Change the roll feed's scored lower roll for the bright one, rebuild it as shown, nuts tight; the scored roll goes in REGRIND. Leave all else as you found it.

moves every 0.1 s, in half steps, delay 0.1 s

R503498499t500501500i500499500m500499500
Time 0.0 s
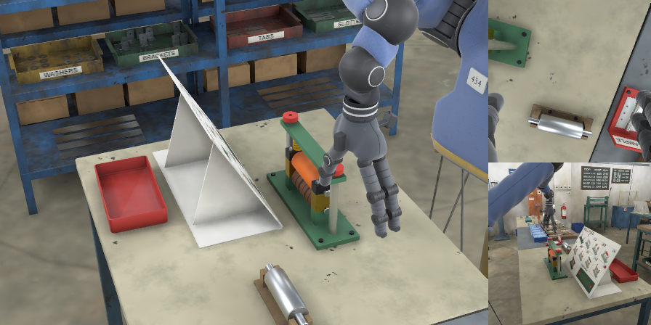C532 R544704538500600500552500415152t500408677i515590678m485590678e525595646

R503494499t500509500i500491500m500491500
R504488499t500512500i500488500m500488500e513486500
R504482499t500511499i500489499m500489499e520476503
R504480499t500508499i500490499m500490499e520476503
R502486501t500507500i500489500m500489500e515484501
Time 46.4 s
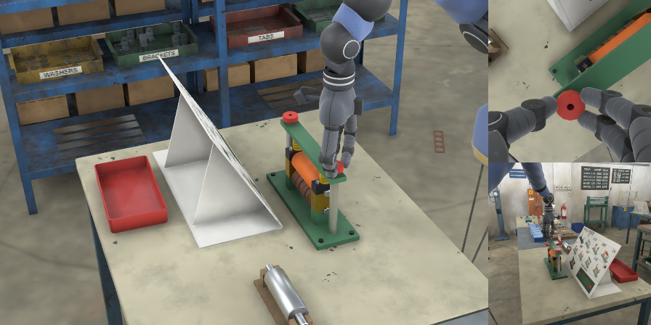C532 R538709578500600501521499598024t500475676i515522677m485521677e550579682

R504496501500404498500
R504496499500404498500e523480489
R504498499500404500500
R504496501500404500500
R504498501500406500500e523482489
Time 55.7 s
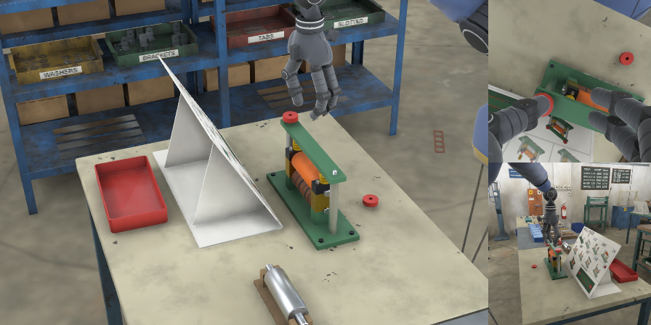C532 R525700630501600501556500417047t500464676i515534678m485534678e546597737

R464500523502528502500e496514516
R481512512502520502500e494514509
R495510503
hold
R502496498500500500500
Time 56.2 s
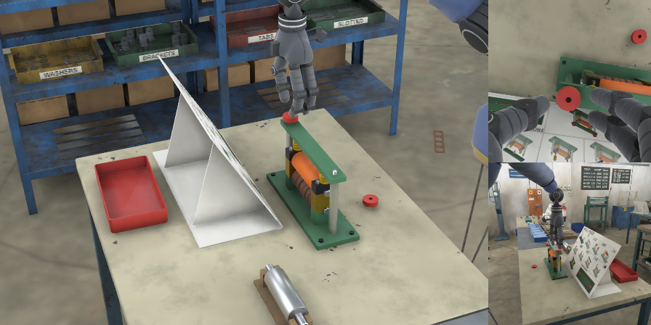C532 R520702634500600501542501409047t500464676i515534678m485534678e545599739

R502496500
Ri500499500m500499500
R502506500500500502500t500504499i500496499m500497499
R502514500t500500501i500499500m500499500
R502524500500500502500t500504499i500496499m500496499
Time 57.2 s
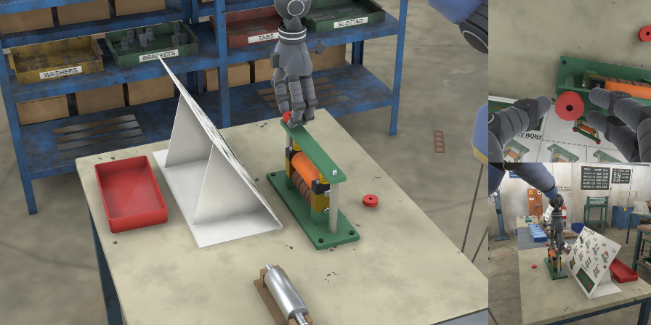C532 R519710634499600501542501409045t500465677i515533678m485533678e542603740

hold
hold
Rt500509500i500492501m500493501
R502498498t500512500i500489501m500489501
Rt500512500i500488500m500488500
Rt500503499i500498499m500498499
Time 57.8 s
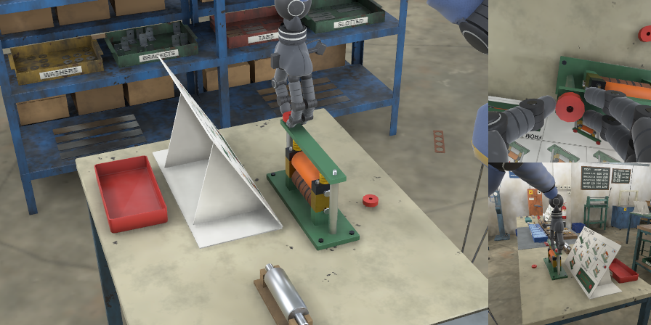C532 R519710634499600501542501409029t500473677i515523679m485525679e542603740

Rt500511495i500494497m500494497
Rt500522490i500487494m500485494
Rt500529487i500481492m500479492
Ri500483493
R503494497500478500500t500529487i500482493m500477492e502498502
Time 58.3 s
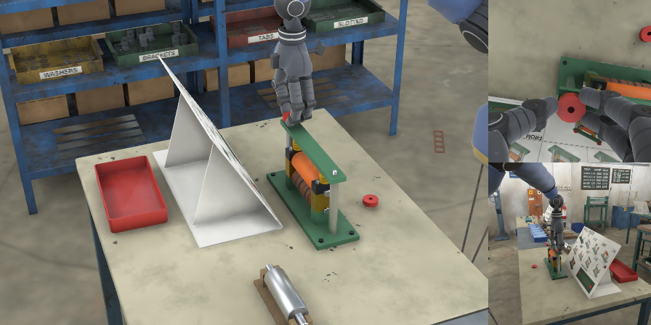C532 R519710635499600501543501410024t500475676i515520676m485524677e542603740

R503494495500440500500
R505494495500414500500m500478492e506492499
R505494497500406500500
R505494495502404500500e506492499
R507494495502402500500
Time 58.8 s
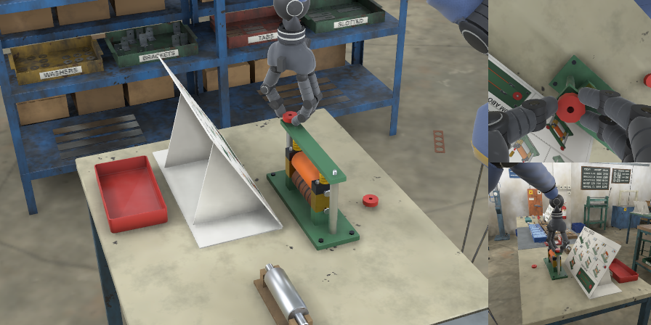C532 R519710635499600501592501461024t500475676i515519676m485523677e544600739

R507494495500404500500e506490499
R507494495500404500500
R509494496500404500500e506490499
R509494496500404500500e508490500
R511494496502404500500e506492499
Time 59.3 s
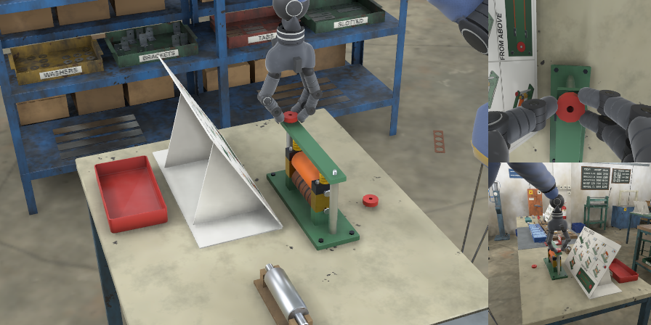C532 R518710634499600500583501556024t500475676i515519676m485522677e546597738

R511494498502404500500e506492499
R511496498500402500500e508492500
R511496498500402500500e508492500
R510494500502404500500e507492497
R510494500502404500500e507492497
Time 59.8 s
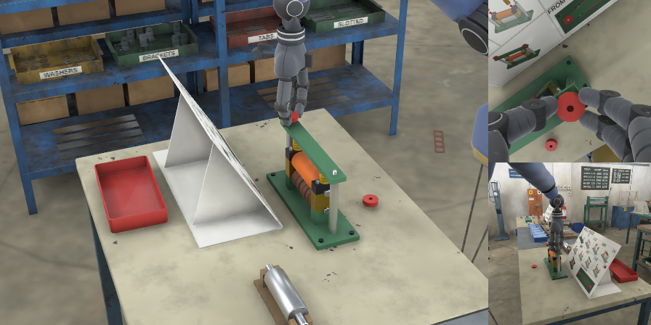C532 R518710634498600500507500600024t500475676i515520677m485522677e548593737

R510496500502404500500e506492499
R510496502502404500500e506490499
R508496502502404498500e507490497
R508496502502404498500e509490498
R508494502500404500500i500480492m500480492e509490498
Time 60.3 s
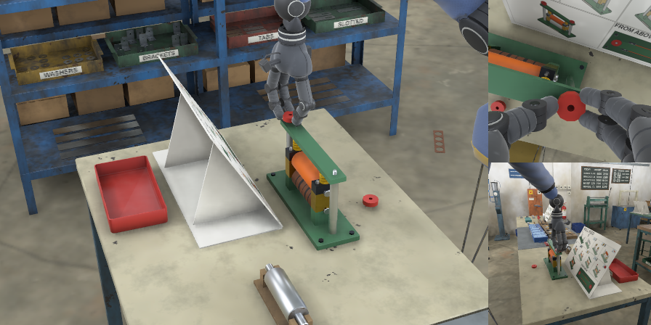C532 R519710634499600501432499573024t500476676i515521677m485522677e551590735

R508496502500404500500e509490498
R505496503502406500500e507490495
R505494503502424500500
R504496501500460498500
hold
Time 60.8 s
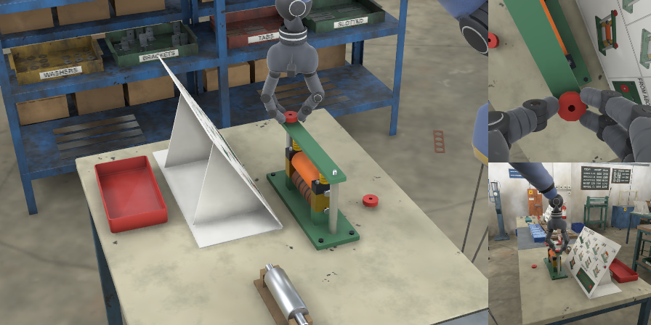C532 R519710634499600500401499511024t500476676i515522677m485523677e553587735

hold
R504494501t500523491i500483494m500483494
Rt500509497i500493498m500493498e492514508
R503492503t500499500i500501500m500501500
R503492503500506500500t500498500i500502500m500502500
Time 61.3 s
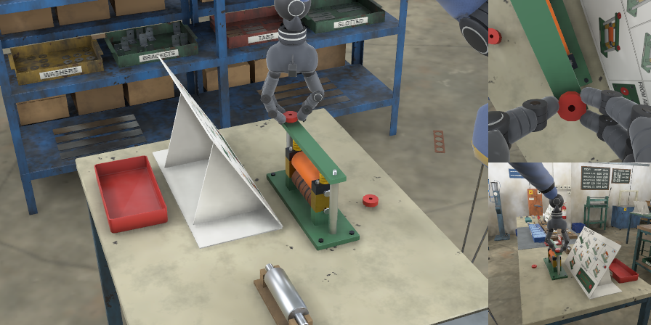C532 R519709634499600500401499512027t500474676i515523677m485524678e552589735

R504492501500540500500t500497500i500503500m500503500
R504494501500576500500t500497500i500503500m500504500
R502498498500592500500t500494500i500506500m500505500
R502498498500594500500i500506500e487514503
R502498498500594500500i500504500m500503500
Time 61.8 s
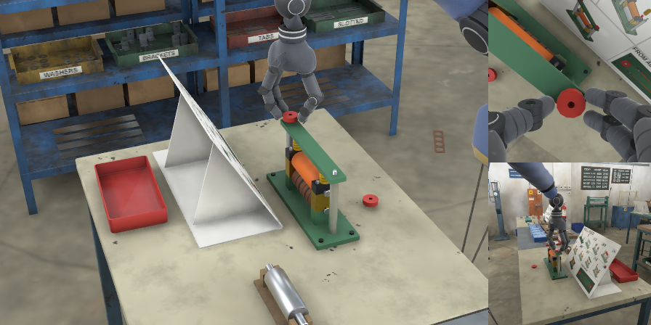C532 R519709634499600500435499576040t500468676i515531678m485530678e550592737

R504496499500594500500e490514506
R504498501500594500500
R502498498500594502500e488516506
R502498498500594502500
R502498498500594500500e490514508
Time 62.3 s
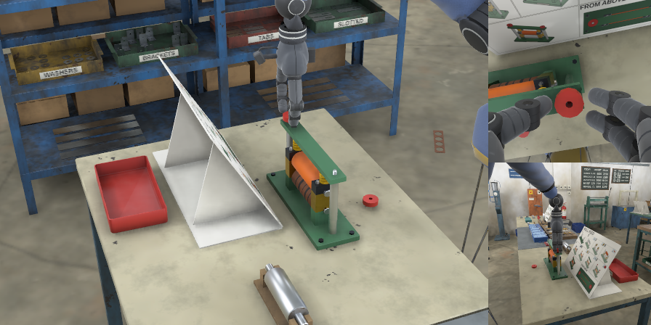C532 R519709634499600501510500600041t500467676i515531678m485531678e547595738

R502498498498594500500
R502498498498592500500e490516508
R502498500500592500500
R504496499500594500500e491514504
R504498499500594500500
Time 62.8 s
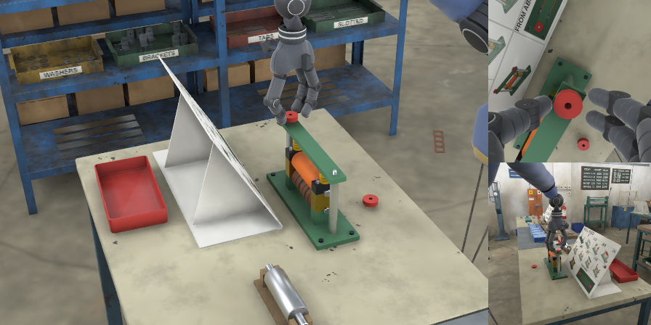C532 R519709634499600500588501547042t500467676i515531678m485531678e545598739

R502498498500594500500e490516506
R502498498498594500500
R502498500500594500500e492512506
R502498500500594500500
R504496499500594500500e493512505
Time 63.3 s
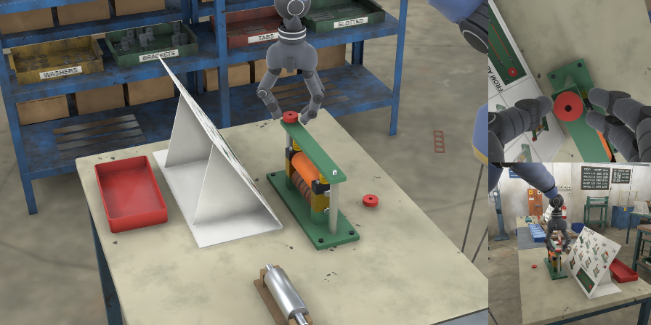C532 R519709634499600501595501468042t500467676i515531678m485531678e543601740

R504496499500594500500
R502496498500594500500e492514506
R502498498498594500500
R502498498498594502500e492514506
R502498500500594500500
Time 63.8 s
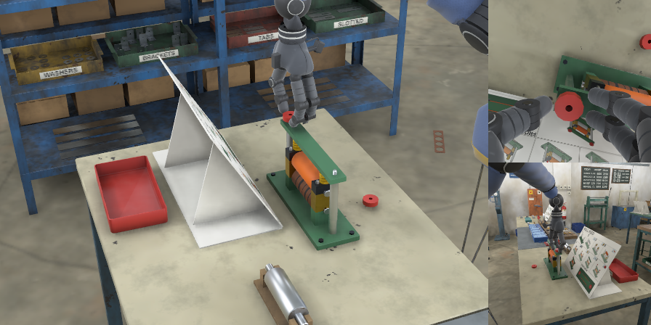C532 R519709634499600500533501406042t500467676i515531678m485531678e541604740

R502498498500592500500e491512502
R502498498500594500500
R504498499498594500500e494512507
R504498501498594500500
R502496500500594502500
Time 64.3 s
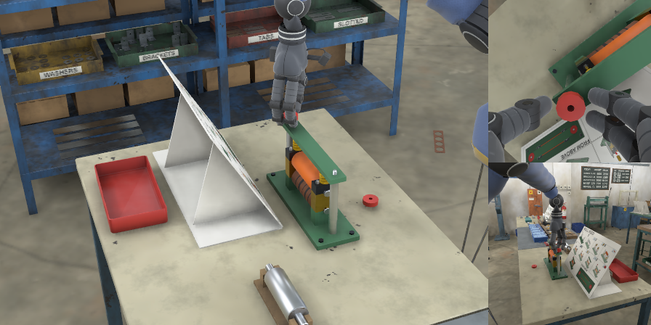C532 R519709634499600500440500420042t500467676i515531678m485531678e540607741

R502498498500594500500e493514503
R502498498498590500500
R504498499500560500500
R504498501500524500500
hold
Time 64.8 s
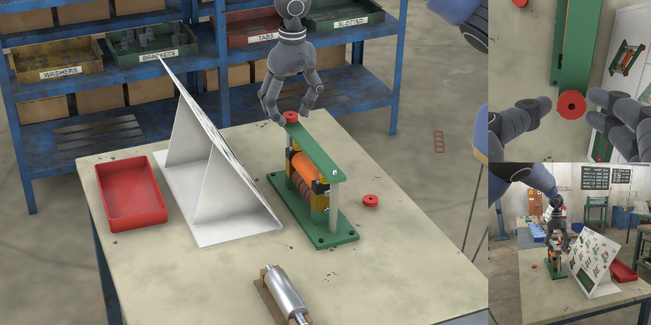C532 R519710634499600501407499463042t500467676i515531678m485531678e538609741

R502496498
hold
hold
Rt500506500i500494500m500494500e503496503
R504498499t500511500i500489500m500488500e508488502
Rt500511500i500489500e508490502
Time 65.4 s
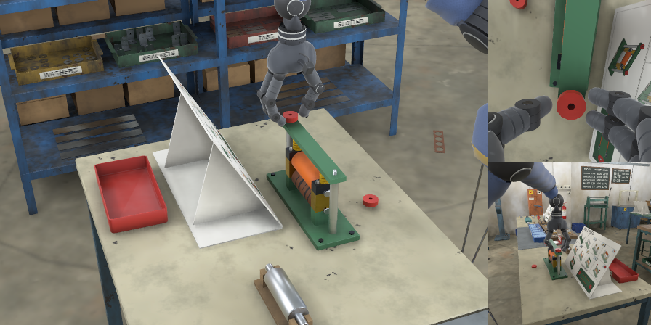C532 R519709634499600500407499463036t500470676i515529678m485529678e539607741

Rt500504499i500497499m500496499
Rt500513494i500490496m500489495
Rt500524489i500482493m500481492
Rt500528487i500479492m500478491
Ri500478492m500477492
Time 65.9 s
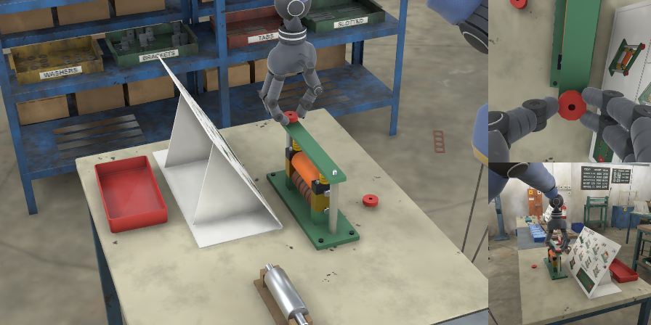C532 R519710634499600500407499463024t500477675i515523677m485523677e540607741

R502496498500486500500t500527488e506490499
R502496498500452500500e513482499
R504496499502422500500m500478492
R504496499502408500500e506492499
R505496497500406500500
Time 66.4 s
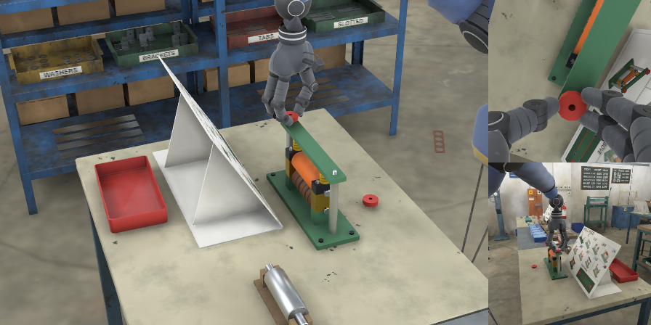C532 R519710634499600501437500422024t500477675i515523677m485523677e542603740

R505496497500406500500e504494501
R505496497502404500500
R507496495502404500500e505492497
R507496495502406500500
R507496497502408500500
